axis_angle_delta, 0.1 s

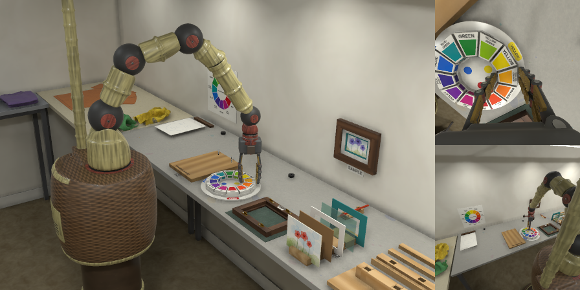R 608 -63 862, 0 0 -100, 92 -40 0, 56. Base. Camera -385 -1808 1846, 40 83 -38, 90 -44 0

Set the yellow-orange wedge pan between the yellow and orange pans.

position: 0.0 0.0 0.4; rotation: 0.39 -0.31 0.87 0.1; gripper: 6.2
base: 0.0 0.0 0.0
